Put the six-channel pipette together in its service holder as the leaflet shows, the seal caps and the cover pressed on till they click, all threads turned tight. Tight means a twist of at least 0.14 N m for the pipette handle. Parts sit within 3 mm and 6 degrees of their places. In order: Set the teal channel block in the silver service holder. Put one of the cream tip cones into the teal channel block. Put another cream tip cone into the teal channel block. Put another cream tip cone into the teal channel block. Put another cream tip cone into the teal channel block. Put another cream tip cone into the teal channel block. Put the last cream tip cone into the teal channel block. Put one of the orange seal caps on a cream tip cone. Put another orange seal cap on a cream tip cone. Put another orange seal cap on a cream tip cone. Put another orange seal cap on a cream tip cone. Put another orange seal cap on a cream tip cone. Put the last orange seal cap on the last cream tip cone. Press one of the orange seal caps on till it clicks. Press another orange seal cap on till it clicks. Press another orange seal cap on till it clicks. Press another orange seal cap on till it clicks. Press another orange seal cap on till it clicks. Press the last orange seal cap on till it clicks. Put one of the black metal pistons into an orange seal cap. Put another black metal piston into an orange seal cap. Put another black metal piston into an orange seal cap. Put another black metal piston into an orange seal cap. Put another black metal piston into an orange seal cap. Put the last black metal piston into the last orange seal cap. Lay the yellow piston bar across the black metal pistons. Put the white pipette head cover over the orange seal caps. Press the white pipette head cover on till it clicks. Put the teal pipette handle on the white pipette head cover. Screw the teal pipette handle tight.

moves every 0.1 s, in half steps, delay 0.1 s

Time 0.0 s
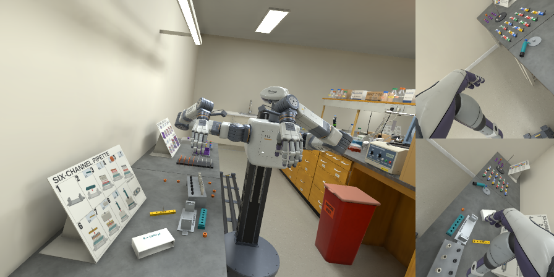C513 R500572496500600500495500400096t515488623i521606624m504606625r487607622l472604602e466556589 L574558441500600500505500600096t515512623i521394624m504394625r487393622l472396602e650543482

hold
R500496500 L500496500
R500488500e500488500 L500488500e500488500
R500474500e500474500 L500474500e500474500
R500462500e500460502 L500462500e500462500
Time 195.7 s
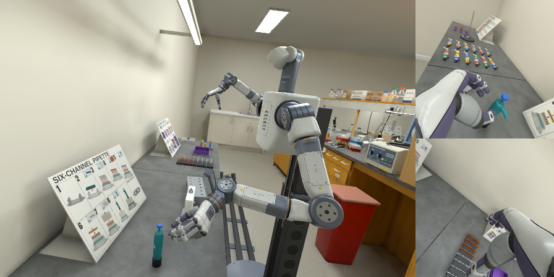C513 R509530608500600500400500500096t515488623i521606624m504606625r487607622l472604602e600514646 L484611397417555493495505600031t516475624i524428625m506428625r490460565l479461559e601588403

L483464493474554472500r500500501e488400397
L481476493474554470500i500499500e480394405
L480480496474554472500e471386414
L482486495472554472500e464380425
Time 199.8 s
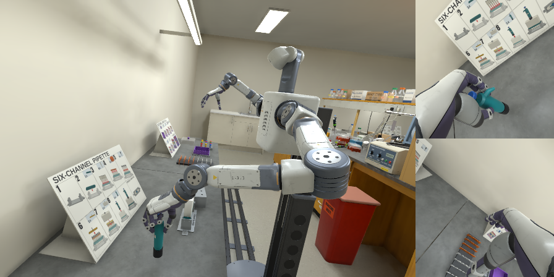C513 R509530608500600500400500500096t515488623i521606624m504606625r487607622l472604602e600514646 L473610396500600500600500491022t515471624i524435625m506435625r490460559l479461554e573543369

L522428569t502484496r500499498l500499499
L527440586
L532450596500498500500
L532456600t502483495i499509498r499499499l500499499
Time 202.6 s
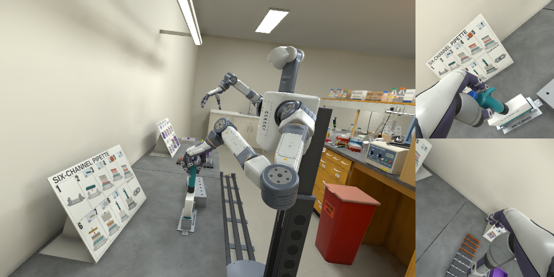C513 R509530608500600500400500500096t515488623i521606624m504606625r487607622l472604602e600514646 L493586459498600502600502493022t515472624i524435626m506435625r490457556l478459551e553562384

L498502500500588500500
L500502498500606500500
L500502498502604500500e511440467
L498502498502600500500
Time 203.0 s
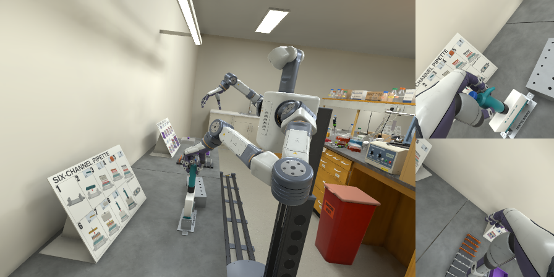C513 R509530608500600500400500500096t515488623i521606624m504606625r487607622l472604602e600514646 L493586459499600502586501449021t516472624i524435626m506435625r490457556l478459551e558553377

L496502498502600500500
L498502498500604500500
L498502500500610500500
L498502500502614500500
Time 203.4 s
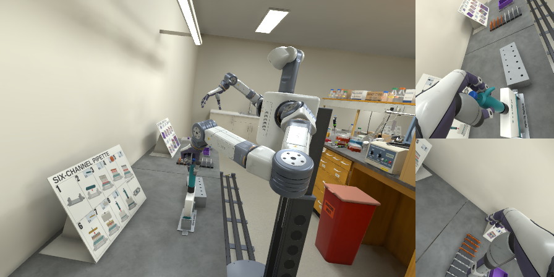C513 R509530608500600500400500500096t515488623i521606624m504606625r487607622l472604602e599514646 L492586459501600502532501405021t516472624i524435626m506435625r490457556l478459551e554549377

L498502500502616498500
L498502500500618498500e411504565
L498502502498618500500
L500500502500618500500e415470563
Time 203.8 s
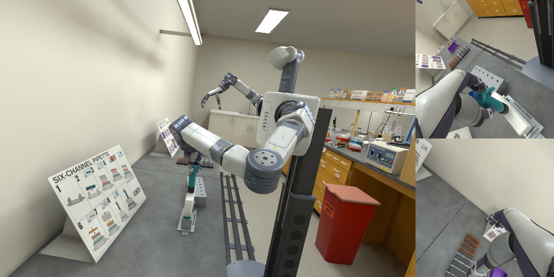C513 R509530608500600500400500500096t515488623i521606624m504606625r487607622l472604602e599514646 L492587459502600501456502410021t516471624i524435626m506435625r490457556l478459551e538552388

L500502502500616498500e416438555
L498502502498616500500e422412548
L498500502498616500500t500484496i498510497e428404552
L500500500498596498500t500491498i499506499m500504499e447414542
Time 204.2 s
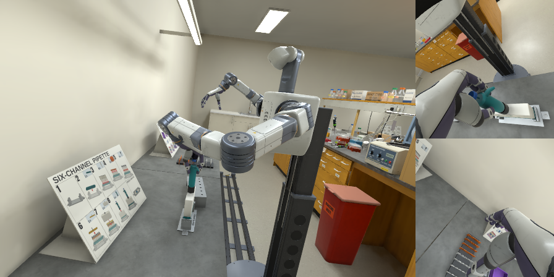C513 R509530608500600500400500500096t515488623i521606624m504606625r487607622l472604602e600514646 L492587459502600500405501469021t516472624i524435626m506435625r490457556l478459551e522542398

L500498500498554498500t500499500i500501500m500501500e472444524
L500488498500516500500t500502500i500498500m500498500e489460507
L500472498500494500500t500503500i500496500m500496500e498462496
L500456498500466500500t500503500i500496500m500496500e508450479
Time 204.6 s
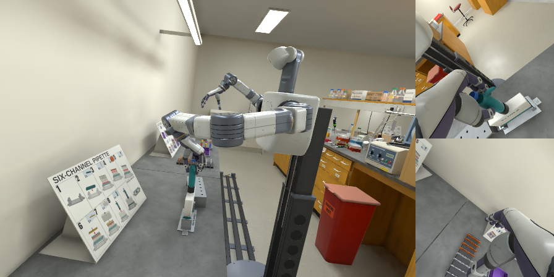C513 R509530608500600500400500500096t515488623i521606624m504606625r487607622l472604602e599514646 L492585459502600498401502512026t516474625i524433626m506433625r490457556l478459551e515527404

Re500500500 L502452500500424500500e529458456
L500460498500392500500t499502500i500498500r500502502l500501502e549480434
L500478498502384500500m500499500r500501504l501503503e560504427
L502496496502386500500r500503504l501502505e570508424
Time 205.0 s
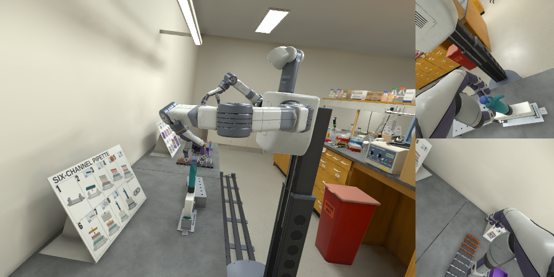C513 R509530608500600500400500500096t515488623i521606624m504606625r487607622l472604602e599514646 L492577459502600499405501468031t516476625i524430626m506430625r490457556l478459552e520522396

L502502496502388500500r500501505
L500500498500388500500r500500504l500500502
L502500500500386500500i500500499r500500504l500500502
L502498500502390500500r500500502e582488445
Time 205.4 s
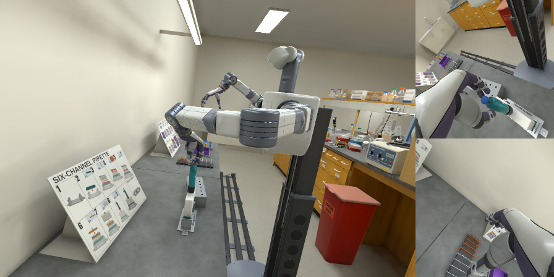C513 R509530608500600500400500500096t515488623i521606624m504606625r487607622l472604602e599514646 L492577459502600500456501410033t516477625i524429626m506429625r490459562l479461556e534523382

L502500500502396502500r500500502l500500502
L502500500502402502500r500500502
L502500502502410502500l500500502
L502500502500418500500
